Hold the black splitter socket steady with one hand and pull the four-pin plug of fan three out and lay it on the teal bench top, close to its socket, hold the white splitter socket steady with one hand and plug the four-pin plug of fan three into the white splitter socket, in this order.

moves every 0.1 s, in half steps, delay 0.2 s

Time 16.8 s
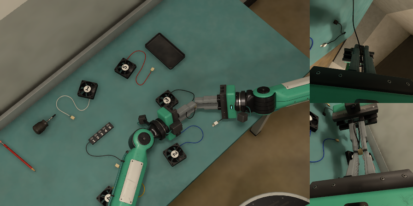C568 R519850389402517505487411543024e663847408 L518850385578518560487411543009e457839261

R503498500500502500500 L502498499501502504500
R506498500502504499500 L503498497502506509500
R513500502502508493500e502512496 L509500495504512517500
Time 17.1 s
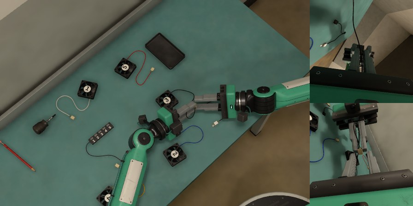C568 R519850389402517505487411543026e663847408 L518850385578518560487411543009e457839261

R519500507501512486500e502510496 L515504493506520526500
R526504509502516477500e498496501 L519510492511530538500
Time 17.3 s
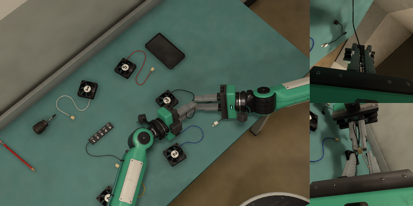C568 R519851389402518506487411543026e663847408 L518850385579519559490410542009e457839262

R533508508501520465500e491470511 L522514489519540550500
R539514506498522454500e480442520 L525518486525546557500
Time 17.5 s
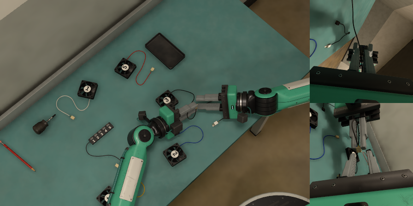C568 R521851390403522511484411543026e663849407 L520850384580525554502409540009e456837264

R543518501494520447500e468418524 L524522482531548561500
R546522495490520442500e460406524 L523524478536550558500
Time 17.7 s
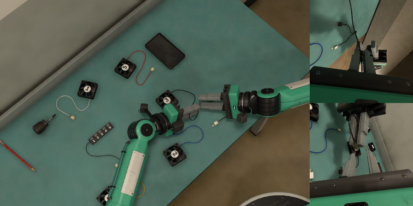C568 R524852391408534518477413544026e663846408 L522852383582536544523408532009e456836268

R543524489486520444500e448418513 L519524476541552557500
R538528483480522443500e441436505 L516526473547552555500
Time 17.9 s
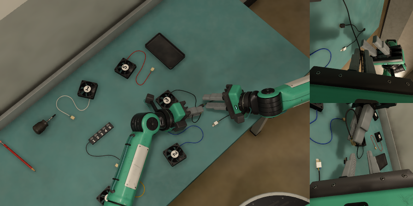C568 R529854392417551524465420548026e660838411 L524855382580550534548413515009e456834273

R535534476476522444500 L514528473550552549500
R528536474472520448500 L508530472553550544500
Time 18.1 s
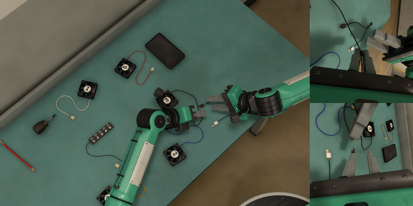C568 R533857391431568526453431555026e655829412 L526858379574561528565425492009e457832276

R521534472467520449500 L502530475556550539500
R514530473467516455500 L499528477554546533500
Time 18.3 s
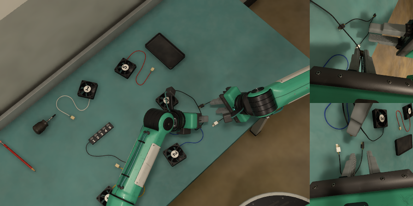C568 R537860388449582525446447565026e649824412 L528861376567569527574442465009e457832276

R506528474469512463500 L497526481549540527500e497506466
R503524482473510471500 L498520488541530520500
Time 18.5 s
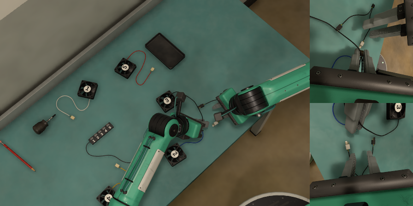C568 R539864386467593517443466574026e642823411 L528864373562573530572463441009e456833273

R502520487479506478500 L500516494532522512500
R502514493487502488500 L500512497522512507500
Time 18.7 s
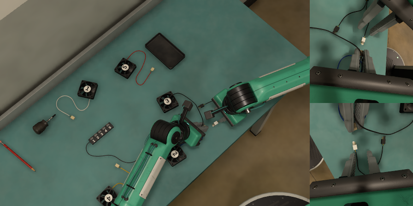C568 R539868383481598507443483580026e637823409 L527867371559573534564482425009e456834269

R502508496493500495500 L503508497511506504500
R502502499497500497500
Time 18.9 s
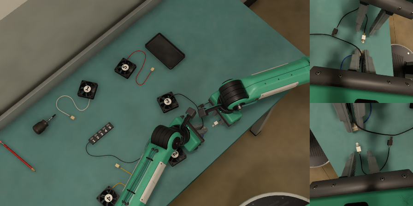C568 R539870382490599499444495583026e633825408 L527869371559572538558495419009e456835266

hold
hold
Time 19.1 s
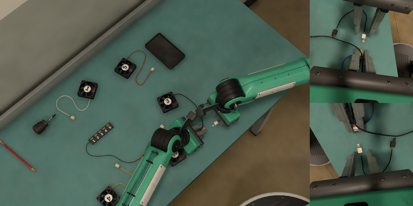C568 R539871381492600496444499583026e632825408 L527871371559571540556500417009e456835264

hold
R503504497500502503497 L508502504
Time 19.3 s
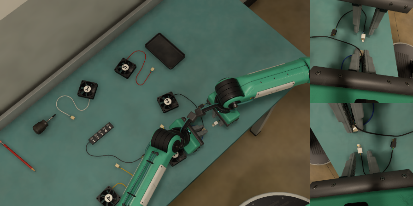C568 R539872381493600495444500583026e632825408 L527871371559571540556500417009e456835264

R502510496500502503496 L514508507502500499500
R502514496 L522512510
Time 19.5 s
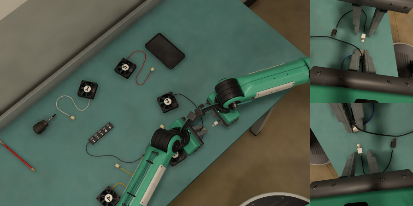C568 R539872381493600495444500583026e632825408 L527871371559571540556500417009e456835264

R500512497 L523512512502500499500
R502508499 L519508510502500499500
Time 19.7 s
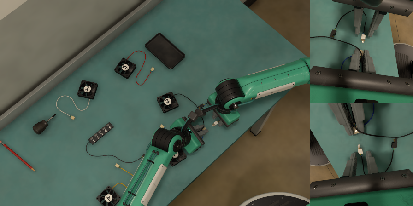C568 R539873381492600495444500583022e632826408 L528872371559570540556500417009e456836265

R502504499 L512504505
hold
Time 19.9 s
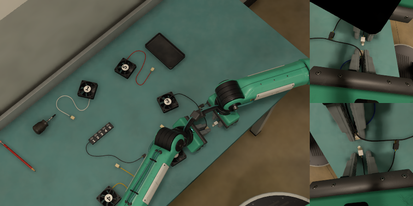C568 R539874380492600495444500583022e632827408 L530873373559570540556500417009e457838268

R502498499500500500497 L504498499
R503498500500500500478
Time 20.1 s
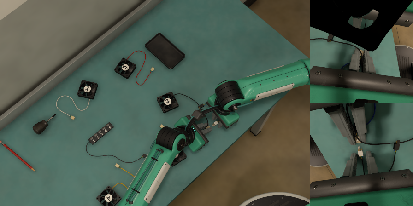C568 R539875380492600495444500583022e632827407 L532874374560569540556500417009e457838268

hold
hold
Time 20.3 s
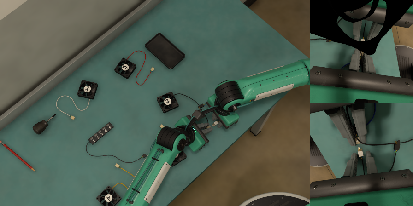C568 R539875380492600495444500583019e632828407 L532874374560569541556500417009e457838269

hold
hold
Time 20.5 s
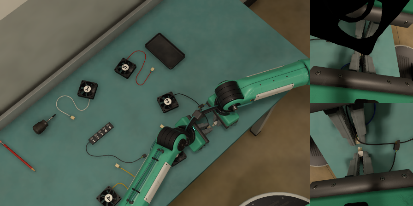C568 R539875380492600495444500583009e632827407 L532874374560569541556500417009e457838269

hold
L507500505498500501500
L511500507498500504500
R502498499 L510500505
